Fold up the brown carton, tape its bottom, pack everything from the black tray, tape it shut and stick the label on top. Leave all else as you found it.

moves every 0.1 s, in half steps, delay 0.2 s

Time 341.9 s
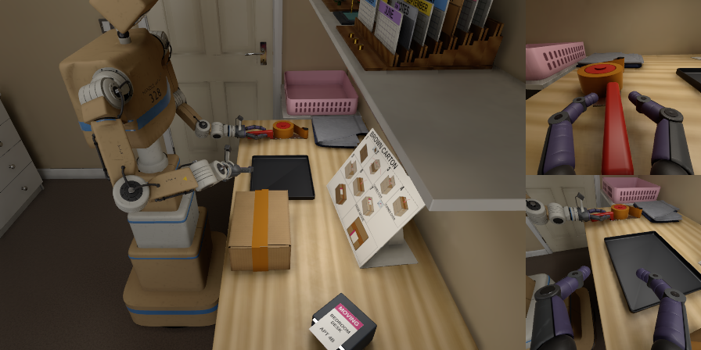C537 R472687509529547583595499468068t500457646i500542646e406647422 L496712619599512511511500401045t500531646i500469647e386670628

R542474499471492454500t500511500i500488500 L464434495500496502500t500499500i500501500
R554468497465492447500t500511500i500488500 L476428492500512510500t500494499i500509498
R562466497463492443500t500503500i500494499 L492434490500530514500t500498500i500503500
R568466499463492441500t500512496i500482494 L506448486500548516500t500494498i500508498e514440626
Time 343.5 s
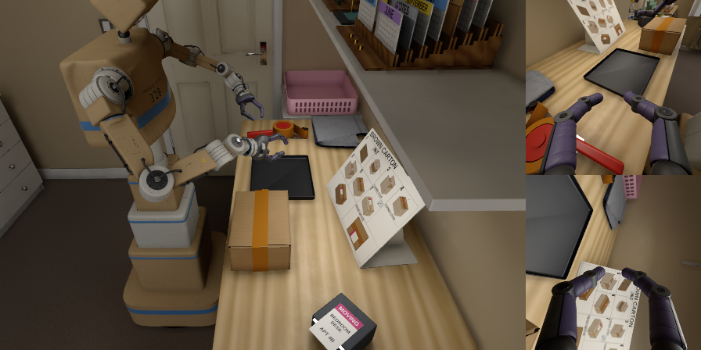C537 R514667508574537556530407523024t500479646i500520647e420646431 L486678597539548421410502457030t500523646i500477647e410629672

L474470474512530506500
L486482486506516504500
hold
hold
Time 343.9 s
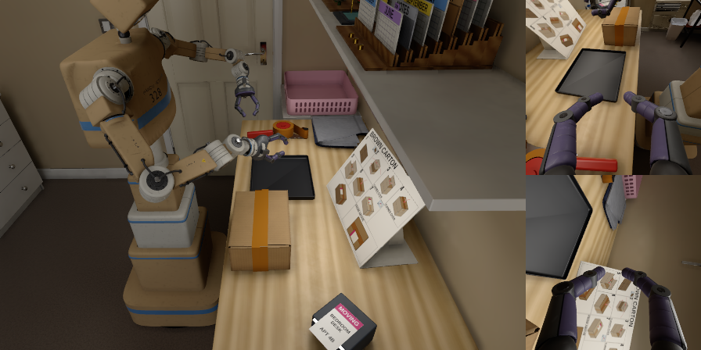C537 R514667508574537556530407522024t500479646i500520647e420646431 L480671591514557419401501483030t500523646i500477647e419625669

hold
hold
hold
L496498496
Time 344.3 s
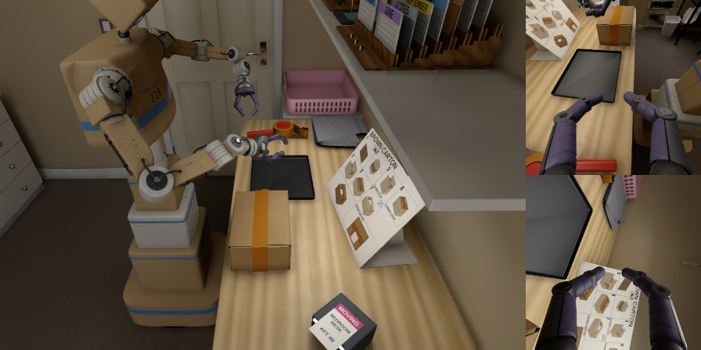C537 R514667508574537555530407522024t500479646i500520647e420646431 L479671591513558419401500485030t500523646i500477647e420625669

R496498500 L496498494
hold
hold
hold
B500499500
